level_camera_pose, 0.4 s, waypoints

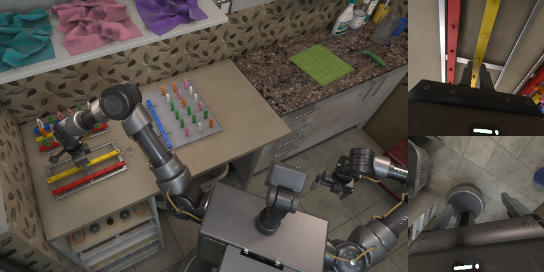R 571 1095 519, 0 100 0, 94 0 -34, 110. L -433 1080 608, 0 100 0, -50 0 86, 17. Base. Camera 1977, 4 81 58, 100 -6 0
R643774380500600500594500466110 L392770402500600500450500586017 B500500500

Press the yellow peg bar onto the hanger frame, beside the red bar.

L392771402500600500449500586000
